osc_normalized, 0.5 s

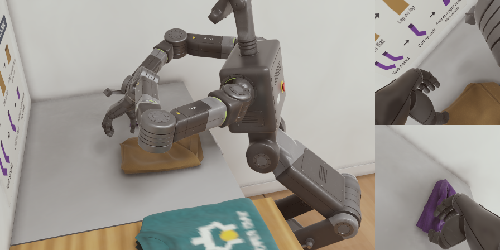R 505 1 837, 2 -6 -100, 33 -94 6, 31, tips 15 25 124, 21 70 125, 4 71 125, -12 71 122, -28 74 110. L 442 259 932, 0 0 -100, -96 -27 0, 56, tips 15 -11 124, 21 -83 125, 4 -83 125, -13 -83 122, -28 -85 109. Base. Camera -231 1507 1746, 28 -82 -50, -95 -30 -5

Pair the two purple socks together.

[0.001, 0.005, -0.094, -0.021, -0.006, -0.001, 0.40, 0.001, -0.002, 0.005, 0.000, 0.004, 0.005, 0.000, 0.001, 0.005, -0.006, -0.031, 0.000, 0.000, -0.030, 0.000, 0.000, 0.000, 0.000, 0.000, 0.000, 0.000, -0.17, 0.000, 0.000, 0.000, 0.000, 0.000, 0.000, 0.000, 0.000, 0.000, 0.000, 0.000, 0.000, 0.000, 0.000, 0.000, 0.000, 0.000, 0.000]
